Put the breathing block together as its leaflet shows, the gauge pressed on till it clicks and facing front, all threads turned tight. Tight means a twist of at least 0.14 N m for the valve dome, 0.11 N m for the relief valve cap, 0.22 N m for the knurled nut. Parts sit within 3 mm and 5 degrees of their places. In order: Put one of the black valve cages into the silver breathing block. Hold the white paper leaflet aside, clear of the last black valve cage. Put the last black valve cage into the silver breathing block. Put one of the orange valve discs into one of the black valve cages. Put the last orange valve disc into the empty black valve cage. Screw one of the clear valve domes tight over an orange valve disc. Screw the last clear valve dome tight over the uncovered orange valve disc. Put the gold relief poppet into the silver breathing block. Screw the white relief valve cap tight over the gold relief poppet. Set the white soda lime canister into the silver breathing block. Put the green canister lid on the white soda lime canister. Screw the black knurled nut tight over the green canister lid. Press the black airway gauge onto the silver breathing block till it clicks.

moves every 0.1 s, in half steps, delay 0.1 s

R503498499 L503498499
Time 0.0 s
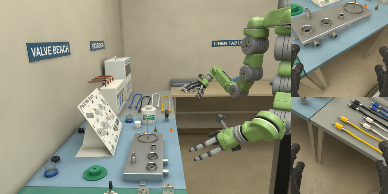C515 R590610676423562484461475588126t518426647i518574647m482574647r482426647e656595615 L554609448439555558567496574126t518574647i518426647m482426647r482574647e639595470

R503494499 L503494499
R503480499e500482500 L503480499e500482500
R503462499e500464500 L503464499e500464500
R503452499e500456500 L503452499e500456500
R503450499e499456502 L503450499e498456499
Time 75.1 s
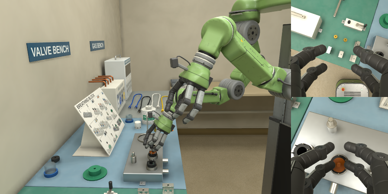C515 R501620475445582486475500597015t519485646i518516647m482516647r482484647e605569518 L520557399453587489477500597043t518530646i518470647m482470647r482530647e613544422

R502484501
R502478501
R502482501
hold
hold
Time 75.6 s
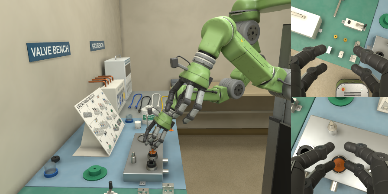C515 R501616475445582486475500597015t519485646i518516647m482516647r482484647e605568518 L520557399453587489477500597043t518530646i518470647m482470647r482530647e613544422

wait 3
R502500501
hold
hold
R500478522506494502500t500498500i500502500m500502500r500498500e498498499 L509512523497510498500t500499500i500502500m500502500r500498500e504516505
R499454545513486502500t500492500i500507500m500508500r500493500 L516530549493522496500t500495500i500505500m500505500r500495500
R497432565519480501500t500487500i500513500m500513500r500487500 L523544573491532492500m500505500r500495500
R495416580524476499500t500484500i500517500m500516500r500484500 L530554589489540491500t500496500i500504500m500504500r500496500
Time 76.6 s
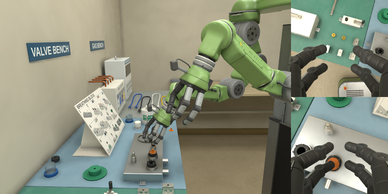C515 R500612480445582487470495595020t519482646i518518647m482518647r482482647e606567519 L522561404453588490485503599040t518528646i518472647m482472647r482528647e615547423

R493412587527476499500t500484500i500517500m500516500r500483500 L531558598488546492500t500496499i500507498m500507498r500493498
R493410587527474499500 L531562598489546491500t500499500i500501500m500501500r500499500
R493410587527474499500 L529562594489546491500
R493410587528474497500m500503500 L528562595490546493500
R493410587528472497500 L529562594492546494500
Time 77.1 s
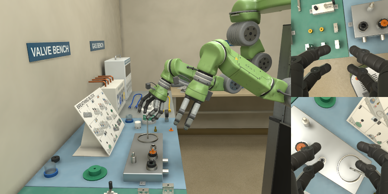C515 R498586505447585495447472580060t519462646i518538647m482537647r482462647e601559521 L530579433459591499530514594031t518524646i518477646m482477647r482523646e626556429

R495412588528472497500 L529560594493546496500
R500418594529472496500 L531558595493546496500
R506426600532470495500 L531560595493546496500
R511438606533466493500 L531560595494546498500
R516450609533464493500 L529560594494548498500
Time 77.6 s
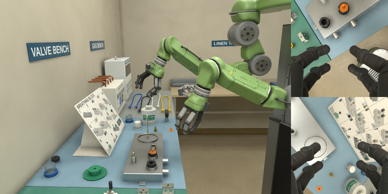C515 R497566528450587503428457555061t519461646i518538647m482538647r482461647e595551525 L537594457464593507565519574032t518524646i518476646m482476647r482524647e630560431

R524466612534464492500 L529560594496548499500
R529476615535462490500 L528558591496546499500
R533486616537460488500 L524548576497538501500
R536494615537460488500 L518534555499528502500
R537498614535462487500 L512518529502514501500
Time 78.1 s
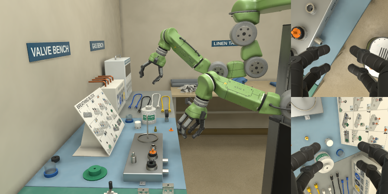C515 R504558560454588514412453510061t519461646i518538647m482538647r482461647e591548532 L544610482470594515589522539032t518524646i518476646m482476647r482524647e629565434

R538500609533464486500
R534500590529468488500
R525498567523476491500
R514498536513488494500 L502498497500500500500
hold
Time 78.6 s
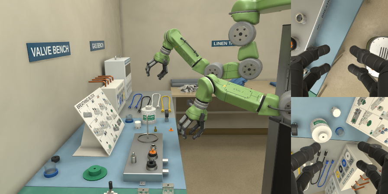C515 R512558587458587524411465470061t519461646i518538647m482538647r482461647e590550540 L546612486471594518591522534032t518524646i518476646m482476647r482524647e629566435

hold
hold
hold
hold
R503498495
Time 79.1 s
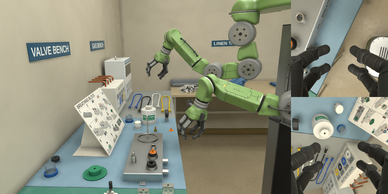C515 R512558589458587525411467468061t519461646i518538647m482538647r482461647e590550541 L546612485471594518591522534032t518524646i518476646m482476647r482524647e629566435

hold
hold
hold
B500498500
B501491500
B503480499
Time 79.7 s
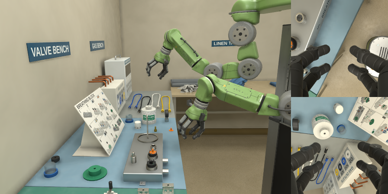C515 R512557589458587525411467468061t519461646i518538647m482538647r482461647e590550541 L545612486471594518591522534032t518524646i518476646m482476647r482524647e629566435

B505470499
B506462499
B507454498
B507449498
B508447498
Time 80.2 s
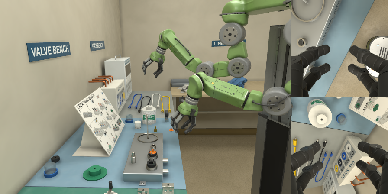C515 R505558608459587526411467469061t519461646i518538647m482538647r482461647e584550557 L538612505471594518592522533032t518524646i518476646m482476647r482524647e622566451

B508447498
B508448498
B507452498
B506456498
B505463498
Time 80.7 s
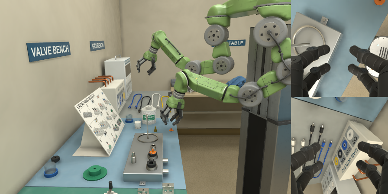C515 R496558636459587526411467469061t519461646i518538647m482538647r482461647e574550584 L527612533471594518592522532032t518524646i518476646m482476647r482524647e611566478

B504472499
B503481500
hold
hold
hold
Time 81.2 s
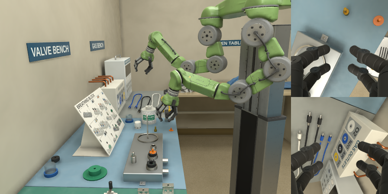C515 R492558647459588525411467470061t519461646i518538647m482538647r482461647e569550597 L523613544471594518592522532032t518524646i518476646m482476647r482524647e607566491

hold
R501500506
hold
hold
hold
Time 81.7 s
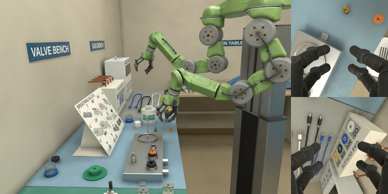C515 R492558646459587526411467470061t519461646i518538647m482538647r482461647e569550597 L524612543471594518592522532032t518524646i518476646m482476647r482524647e606566491

hold
hold
L512508518508502498500
R503498499 L521522545517504497500
L528534569523504494500
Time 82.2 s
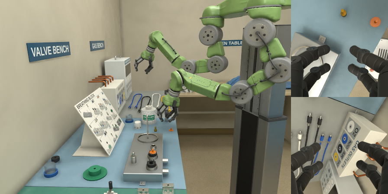C515 R492557646459587526411467470061t519461646i518538647m482538647r482461647e569550597 L525614546472593522593520532032t518524646i518476646m482476647r482524647e606566491

L532540586530506491500
L536544591534506492500
L536544586534506492500
L530534570530506494500
L524524554522504496500
